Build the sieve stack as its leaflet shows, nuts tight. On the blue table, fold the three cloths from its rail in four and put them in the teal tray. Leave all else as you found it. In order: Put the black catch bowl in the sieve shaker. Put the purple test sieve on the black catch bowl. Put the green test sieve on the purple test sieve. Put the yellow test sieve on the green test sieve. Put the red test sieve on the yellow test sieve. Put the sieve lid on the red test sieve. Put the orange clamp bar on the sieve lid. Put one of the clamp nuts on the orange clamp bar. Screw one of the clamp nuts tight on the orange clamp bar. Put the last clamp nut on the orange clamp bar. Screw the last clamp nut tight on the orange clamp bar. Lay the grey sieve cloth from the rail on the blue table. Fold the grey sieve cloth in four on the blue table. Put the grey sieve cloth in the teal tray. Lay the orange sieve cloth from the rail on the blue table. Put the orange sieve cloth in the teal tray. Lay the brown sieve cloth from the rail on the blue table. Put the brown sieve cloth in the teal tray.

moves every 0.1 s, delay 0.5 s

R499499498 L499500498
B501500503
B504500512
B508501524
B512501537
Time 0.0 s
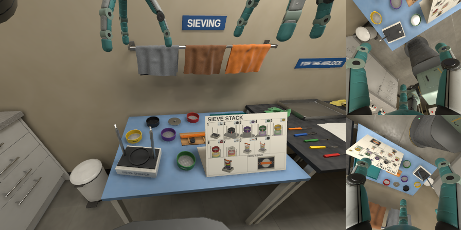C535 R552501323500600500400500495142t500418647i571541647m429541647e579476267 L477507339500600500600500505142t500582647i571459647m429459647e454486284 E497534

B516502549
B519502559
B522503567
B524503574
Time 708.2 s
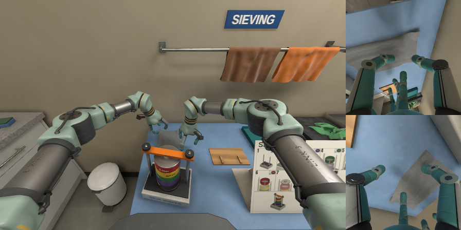C537 R520637371493600497400493499092t500446647i547527647m453527647e568556321 L480630391527594521471488595044t500530647i526485647m474485647e426564320 E500536

R497499506501501498500t500497500i503502500m498502500 L498505490497519507500
R497500506501501498500t500494500i506503500m494503500 L498506490497520507500
R497500506501500498500t500497500i502502500m497502500 L498506490497520507500
R496501506501500498500t500494500i506503500m494503500 L499507491497520507500
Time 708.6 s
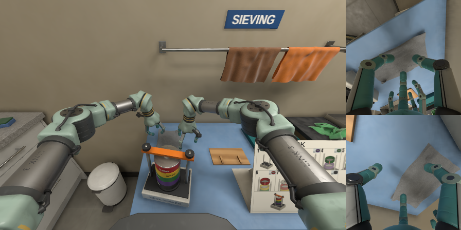C537 R519637374494600498400495501105t500439647i552530647m447530647e563557322 L477632387517598514497487599046t500531647i527484647m473484647e429561321 E500536

R496501505t500497499i503502499m497502499 L499507492497519507500
R496501504501501498500t500495500i505503499m495503499 L500506493497517507500
R498501503m497502499 L499505493498514506500
R498500502t500496500i503502500m497502500 L500503495499511505500
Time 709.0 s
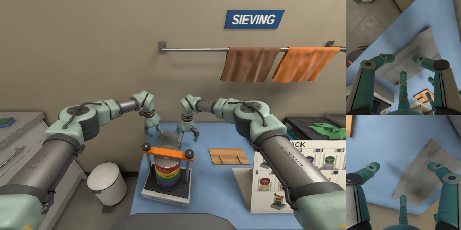C537 R518637377497600499400497502117t500434647i558533647m443533647e558558322 L476634384511599506521491597046t500531647i527484647m473485647e433561321 E500536

Rm498501500 L500502495499508503500
R499499499 L500501497499505502500
L500500497
hold
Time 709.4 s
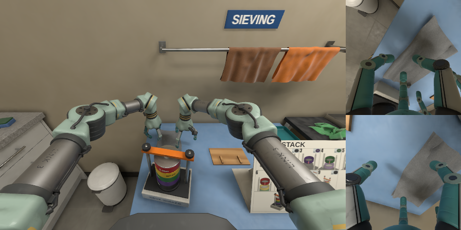C537 R516638380499600499400499502128t500428647i562536646m438536647e553560322 L475637382504600501543498590046t500531647i527484647m473485647e438561322 E500536

hold
hold
hold
R501498497
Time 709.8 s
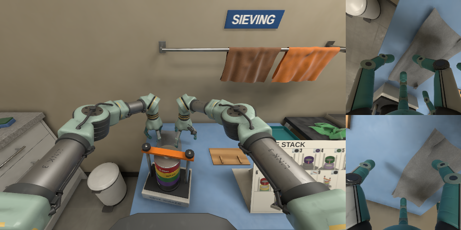C537 R516639381500600500400500502133t500425646i564537646m435537647e551561322 L475638381500600499551500586046t500531647i527484647m473485647e440562322 E500536

L499498497
R502498497
hold
R501498497
hold
L500499498
R501501497 L500501498
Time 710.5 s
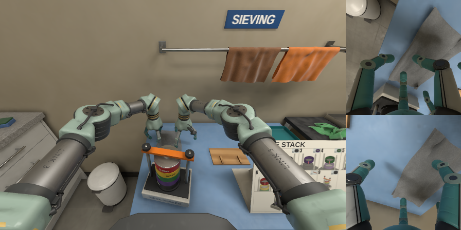C537 R516639381500600500400500502133t500425646i564537647m435537647e552561322 L475638381500600499551501586046t500531647i527484647m473485647e440561322 E500536

R501508497e494512500 L500508498e506512500
R501516497e494521500 L500516498e505520500
R500522498e494528499 L500523497e505527500
R500521498e494527500 L500521498e505527500
R500514498e493519500 L500513498
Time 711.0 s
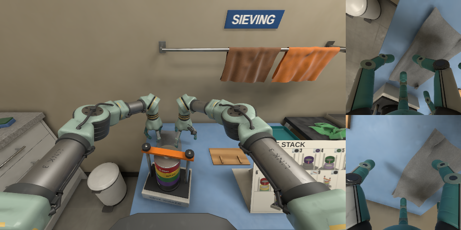C537 R516639381500600500400500502133t500425646i564537647m435537647e552561322 L475639381500600499551501586046t500531647i527484647m473485647e440562322 E500536

Re494512500
hold
R501498497
hold
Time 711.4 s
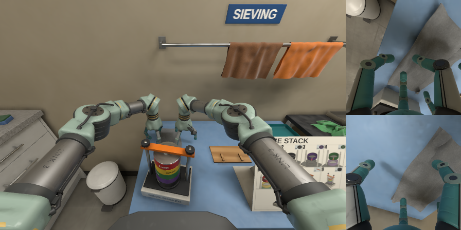C537 R516639381499600500400499502133t500425646i564537647m435537647e552560322 L475639381500600499551501586046t500531647i527484647m473485647e440561322 E500536

hold
hold
R500502497 L500503498500501500500
R500504497 L500506498
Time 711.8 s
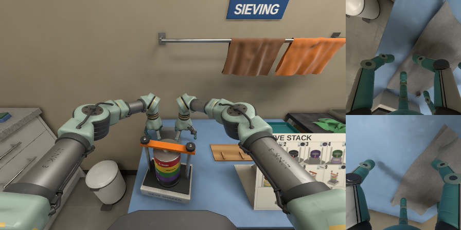C537 R516638381500600500400500502133t500425646i564537647m435537647e552560322 L475638381500600499551500586046t500531647i527484647m473485647e440561322 E500536

R500507497501500499500 L500509498501502500500
R501507498 L500509499
L500506499
R501501498500499500500
hold
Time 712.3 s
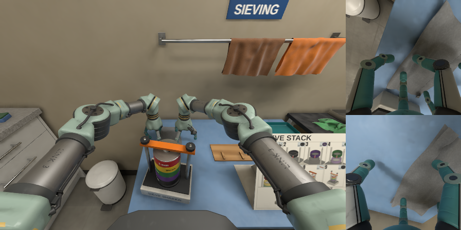C537 R516639381500600500400500502133t500425646i564537647m435537647e552561322 L475639381500600499552501586046t500531647i527484647m473485647e440562322 E500536

hold
hold
hold
L500501498
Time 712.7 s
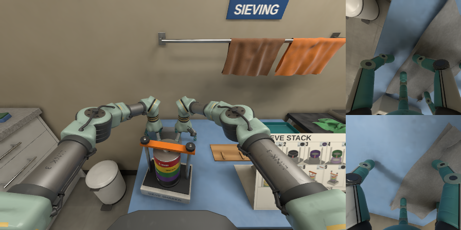C537 R516641381500600500400500502133t500425646i564537647m435537647e551562322 L475642382500600500553500585046t500531647i527484647m473485647e441564322 E500536

L500503498
L500505497
L500504497
hold
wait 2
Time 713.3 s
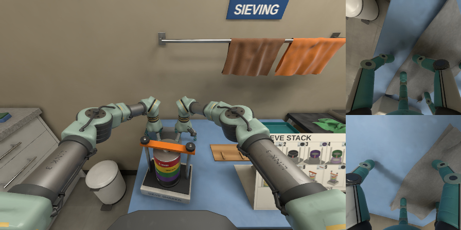C537 R516641381500600500400500502133t500425646i564537647m435537647e551562322 L475643382500600500553500585046t500531647i527484647m473485647e441564322 E500536

hold
hold
R500500498
R500502498 Li500500499
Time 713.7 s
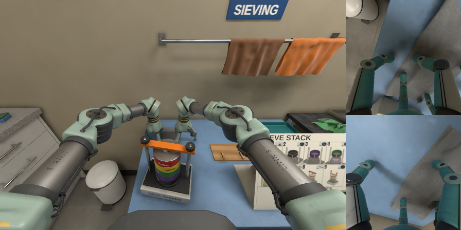C537 R516641381500600500400500502133t500425646i564537647m435537647e551562322 L475643382500600500553500585046t500531647i527485647m473485646e441565322 E500536

R500503498
R501502498
R501501498 L499502497
R501501498 Li500500501m499500501
R501501498
R501502498
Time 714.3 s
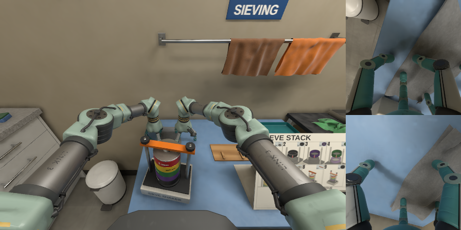C537 R516642381500600500400500502133t500425646i564537647m435537647e550563322 L475643382500600500553500585046t500531647i527485646m473485646e441565322 E500536

R502502498 L500503498
R504501497 Lm499499501
R507501497 Lt500499500
R508501497 Lm499499502
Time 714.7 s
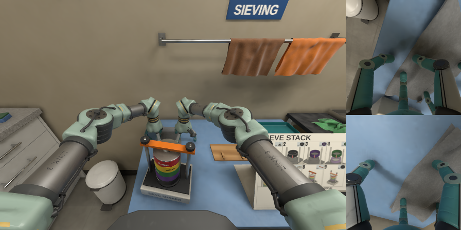C537 R516643381500600500400500502133t500425646i565537646m435537647e550563322 L475643382501600500553500585046t500531646i527484646m473485646e441565322 E500536

R509501498
R509500498i499498501
R509500498i499497501m502498501 L499502498
R509501498
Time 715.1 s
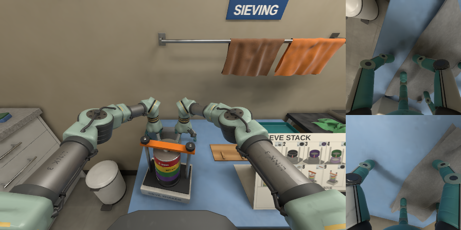C537 R516643381500600500400500501134t500425646i565538646m435538646e551564322 L475643382500600500553500585046t500531647i527485647m473485646e441565323 E500536

R509501498m502497501 L499503498
R509501498i499496501 Lm498498501
R508501498 Lt500501500
R506501498m501496501 L499502498
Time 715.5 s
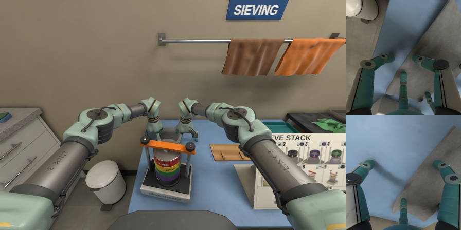C537 R519643381500600500400500502135t500425646i565539646m435539646e554563322 L475643382501600500553500585045t500531647i527484647m474485647e442565322 E500536

Ri498495501 Lm498498501
L499503498
hold
Ri499495501 Lt500499500
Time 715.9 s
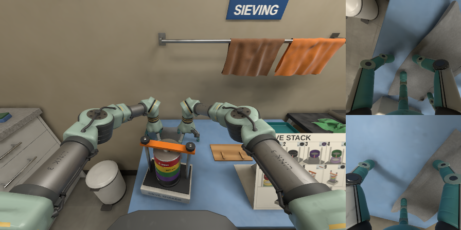C537 R521643381499600500400499502135t500425646i565539646m435539646e556563322 L475643382501600500553500585045t500530647i527485647m474485647e442565322 E500536

R504501498
R506501498
R508501498m501496500 Lm498497501
R509501498i498496501
R510501498
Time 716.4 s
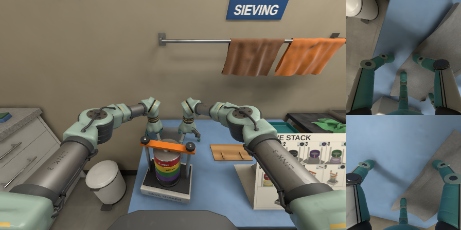C537 R522643381499600500400499502134t500425646i565538646m435538647e557563322 L475643382501600500553500585046t500531647i527485647m473485647e441565322 E500536

R510501498m501497501
R509501498m501498501 Lm499497501
hold
hold
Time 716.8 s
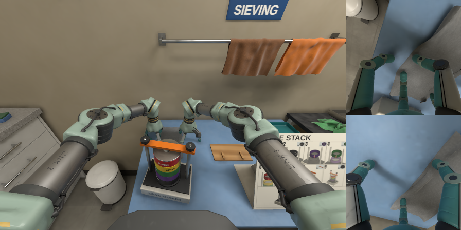C537 R523643381499600500400499502133t500425646i565537647m436537646e558562322 L475643382501600500553500585046t500531647i527484647m473485647e441565322 E500536

Ri500501500m502498501
Ri500502500 Li500500499
Ri500503500m503498501
hold
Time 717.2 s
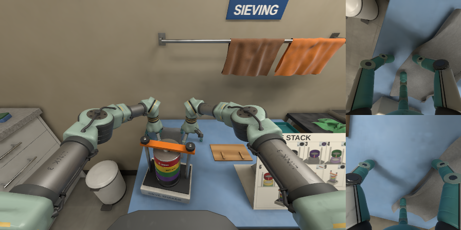C537 R526643381499600500400499502132t500425646i564534647m435537646e560562322 L475643382500600500553500585046t500531647i527484647m473484647e441565322 E500536

hold
Li500500501m498498501
hold
R502500497i500501499
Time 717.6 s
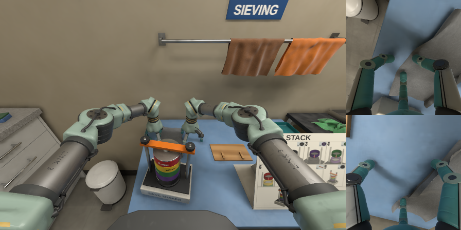C537 R526643381500600501400500501133t500425646i564536647m435537646e560562322 L475643382501600500553500585046t500531647i526485646m473484646e441565322 E500536

R504500497
R507501497
R508500498i501500500m503498502
R509500498 Lt500501500
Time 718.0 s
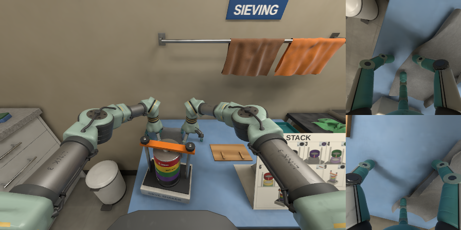C537 R526643381500600501400500501133t500425646i564537647m435537646e560562322 L475643382501600500553500585046t500531647i527484647m473484646e441565322 E500536

R509500498
R508500497 Li501500500
R508500497
R508500497m502496501
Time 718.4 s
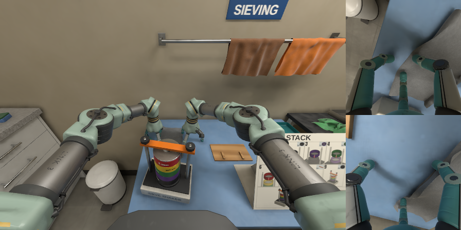C537 R527643381500600501400500501134t500425646i564538646m435538646e562562322 L475643382501600500553500585046t500531647i526485647m473484646e441565322 E500536

R509500498
R508501498 Lt500499500
Rm502496500
R502500498
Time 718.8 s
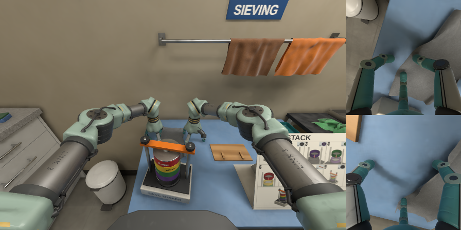C537 R530643380500600501400500501134t500425646i565538646m436538647e564561322 L475643382500600500553500585046t500531647i527485647m473484646e441565322 E500536

R501500498m502495500
hold
Lm498498502
R502500498
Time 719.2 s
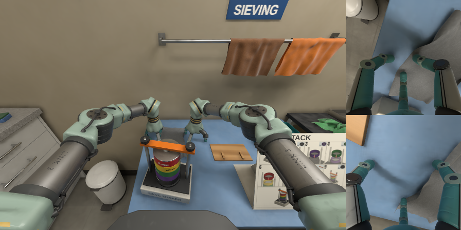C537 R532643380500600501400500501134t500425646i565538646m436538647e566561322 L475643382501600500553500585046t500531647i527484647m473484646e441565322 E500536

R504500498m501497501
R507500498
R508499498
R509499498m501497501
R509500498
R506500498m500500501
hold
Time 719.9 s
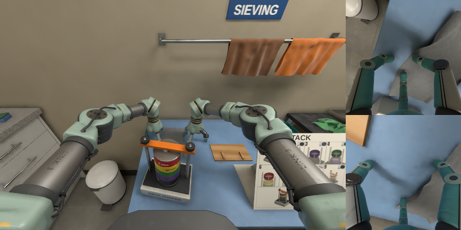C537 R532643380500600501400500501133t500425646i565538646m436537646e567561322 L475643382501600500553500585046t500531647i527485647m473485647e441565322 E500536

hold
Rm501500500
hold
hold
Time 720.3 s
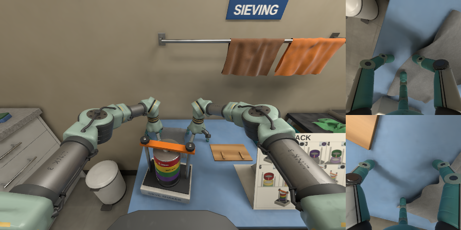C537 R535643380500600500400500501133t500425646i565538646m436536647e569561321 L475643382501600500553500585046t500531647i527485647m473485647e441565322 E500536

R500496498t500504501i495497502m503498501 Lm498497501
R500493498t500510502i487492503m512493503
R500488498t500516502i479487503m520488503
R500484498t500516502i479488502m521488502
R500482498t500513500i484491500m516491500 Lt500501500i499500500m498498501
R500484499t500491498i511507497m489506497
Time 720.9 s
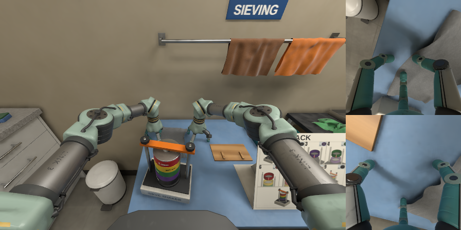C537 R536643380500600500400500502133t500426647i565538647m436537647e569561321 L475643382501600500553500585046t500531647i527485647m473485647e441565322 E500536

R499490499t500488498i517510497m484509497
hold
Rt500497499
Li501500500
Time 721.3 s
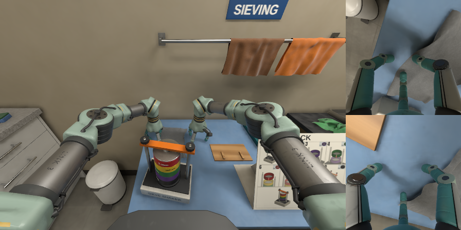C537 R536639380500600500400500502085t500445649i542524650m458524650e570558321 L475643382501600500553500585046t500530646i527485647m473484647e441565322 E500536

hold
Rt500502500i498499500m501500500
R497499498
R495499498500501500500t500499500i500499500m499500500
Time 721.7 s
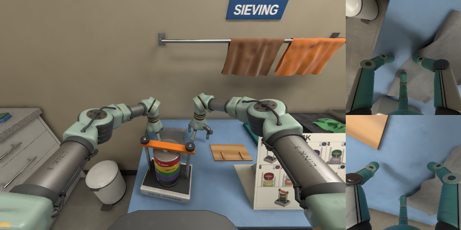C537 R536637380500600500400500502117t500433647i558533647m443533647e570556321 L475643382500600500553500585046t500531646i526485647m473484646e441565322 E500536

R492499499i501500500
R490499499500502500500t500496500i503502500m497502500 Lt500501501
R488499499500502500500i503502500
R487499498500503500500t500495500i505503500m496503500
R488499499500503500500
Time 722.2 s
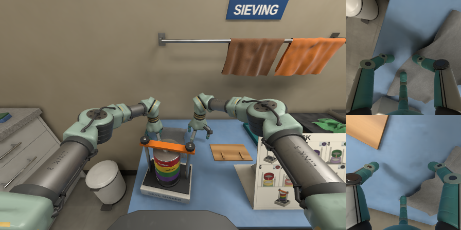C537 R535637380500600500400500502115t500435647i557533647m443533647e569556321 L475643382500600500553500585046t500531646i527485647m473484646e441565322 E500536

R488499499500503500500t500496500i504502500m496502500
R490499499500503500500t500497500i503502500m497502500
R492499498500503500500t500496500i504502500m496502500 Lm499498502
R494499498500503500500t500496500i503502500m497502500
